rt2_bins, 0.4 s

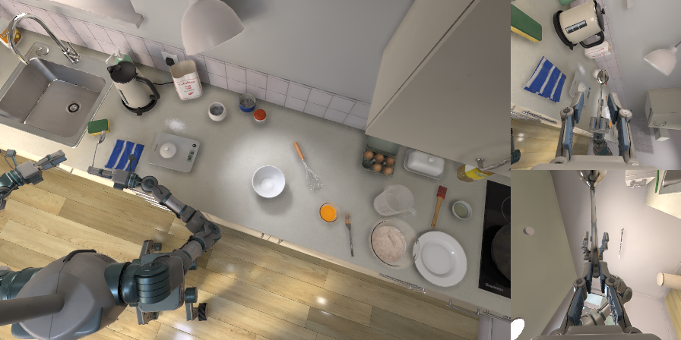R 445 68 1115, 22 92 33, 10 31 -94, 11. L 496 175 1155, 63 -71 -32, -2 -42 91, 41. Base. Camera 59 -534 2196, 31 -3 -95, -6 -100 1

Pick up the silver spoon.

0 138 138 139 136 138 129 255 128 121 131 117 126 127 146 128 128 128
